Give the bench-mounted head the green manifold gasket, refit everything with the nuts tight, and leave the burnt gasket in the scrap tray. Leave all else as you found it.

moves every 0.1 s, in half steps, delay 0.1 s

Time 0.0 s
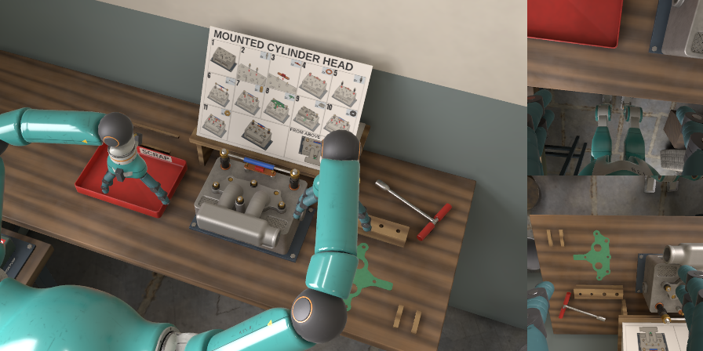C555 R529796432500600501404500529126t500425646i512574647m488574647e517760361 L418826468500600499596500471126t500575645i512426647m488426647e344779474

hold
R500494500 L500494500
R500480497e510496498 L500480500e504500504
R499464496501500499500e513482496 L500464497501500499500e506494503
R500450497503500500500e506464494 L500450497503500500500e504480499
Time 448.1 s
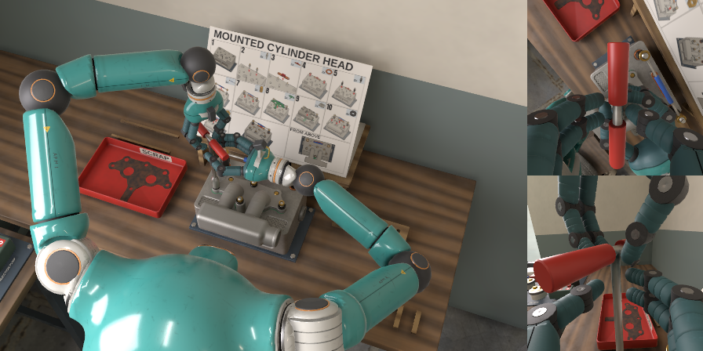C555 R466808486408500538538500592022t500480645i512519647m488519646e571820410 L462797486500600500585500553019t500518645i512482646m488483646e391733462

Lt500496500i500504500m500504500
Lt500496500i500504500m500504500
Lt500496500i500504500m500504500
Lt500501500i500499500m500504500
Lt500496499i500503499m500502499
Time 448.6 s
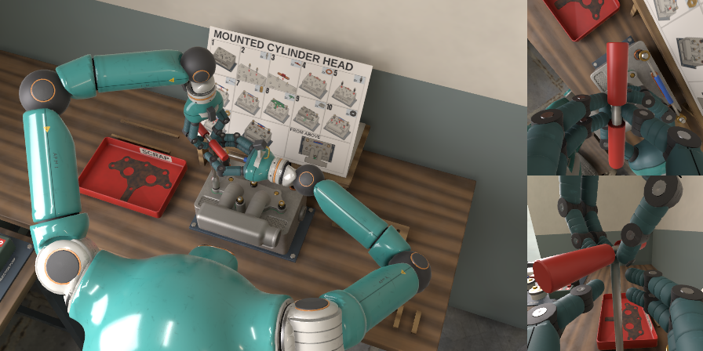C555 R466808486408500538538500592022t500480645i512519647m488519646e571820410 L462797486500600500585500553011t500515646i512486647m488487647e391733462

Lt500490496i500507497m500506497
Lt500484493i500512496m500509496
Lt500484492i500512495m500511495
Lt500485493i500513495
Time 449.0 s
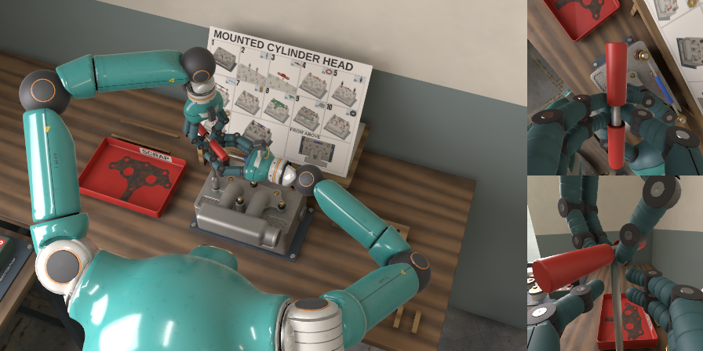C555 R466808486408500538538500592022t500480645i512519647m488519646e571820410 L462798486500600500585500553008t500513645i512486646m488488646e391733462

hold
Lm500511496
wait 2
R500494500 L500486500
R500484500500498500500 L500470500
R500466500 L501454498
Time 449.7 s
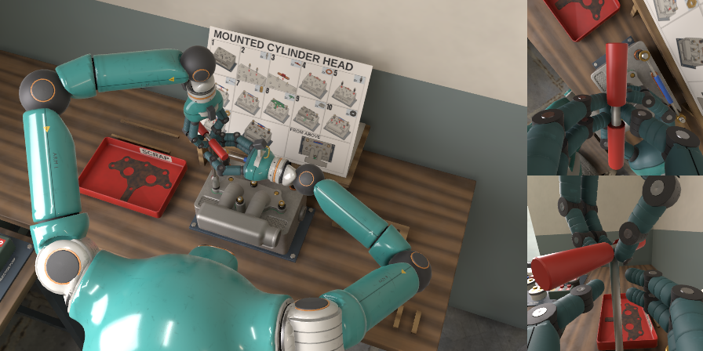C555 R466806486407500538538500593022t500480645i512519647m488519646e571819411 L462795486500600500585500553008t500513645i512486646m488488646e391732462

R502454499500498500500 L501446498500496500500
R503444497 L504440499500472500500
R511444495500498500500 L512442497500446500500
R534460488 L534460486500432500500
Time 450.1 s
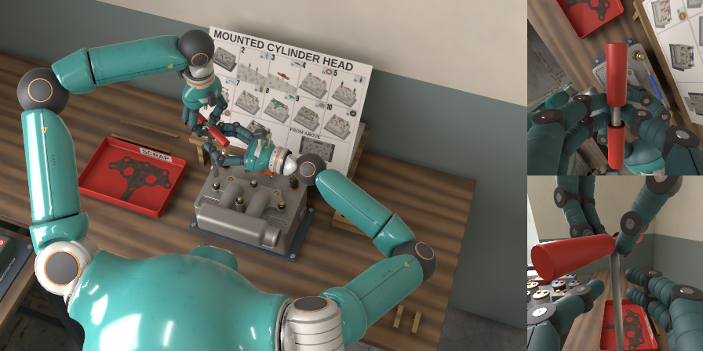C555 R468794485407500536536500593022t500480645i512519647m488519646e573811413 L464782485500600500568500574008t500513645i512486646m488488646e393728459

R557482480500498500500 L556480478500430500500e555470480
R570496476 L569492474501430502500
R571498473500498500500e531510448 L571496471502430501500
R569502474e529510448 L567502472500432500500
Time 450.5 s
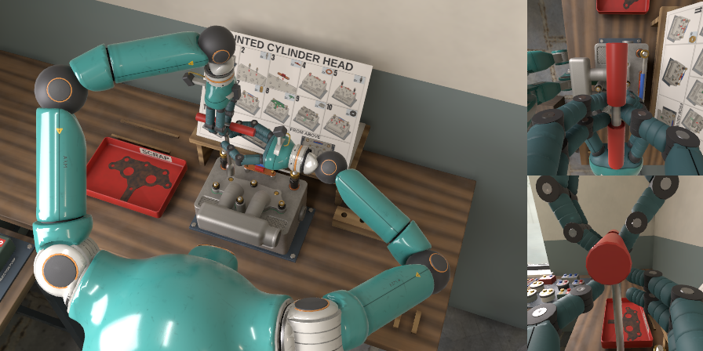C555 R480792480407500535535500593022t500480645i512519647m488519646e580812404 L477780480499600500528500596008t500513645i512486646m488488646e407722455

R568500476500498500500e525510449 L566498475499432498500
R568500474e523510450 L568498474501430498500
R568502474500498500500e519508451 L569498474502432499500
R569504474e517506451 L569500472500430500500
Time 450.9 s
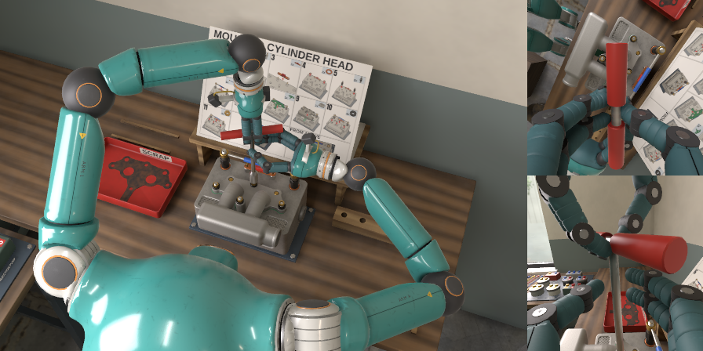C555 R495793475406500534534500594022t500480645i512519647m488519646e585814392 L491781475500600500478500597008t500513645i512486646m488488646e421720450

R568502476e515504452 L565500473500430500500
R553520481500498500500e508512462 L551518481500430500500
R534536488e499520473 L534532488499432498500
R515546496500498500500e493526483 L517544493499432498500
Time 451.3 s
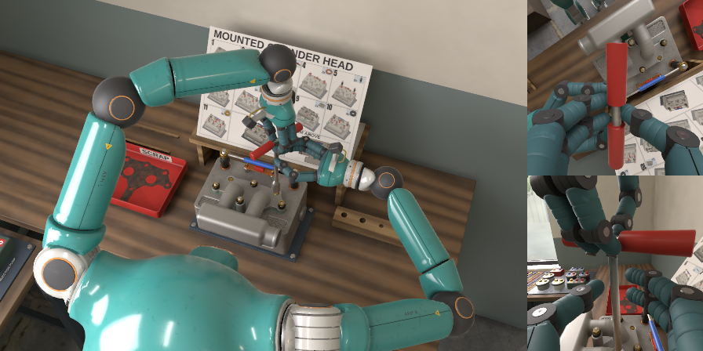C555 R507798470406500533533500594022t500480645i512519647m488519646e587816384 L503785470500600500428500569008t500513645i512486646m488488646e433721445

R502544499500498500500e491524492 L504544499500436500500
R498530501e493516498 L498528501500458500500
Re498504499 L500506500
R500500500
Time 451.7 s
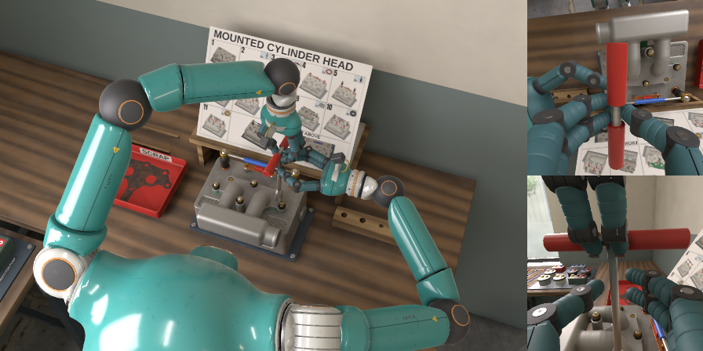C555 R507802470405500532532500595022t500480645i512519647m488519646e586820382 L504790470500600500413500549008t500513645i512486646m488488646e434720444

hold
hold
hold
R492492500
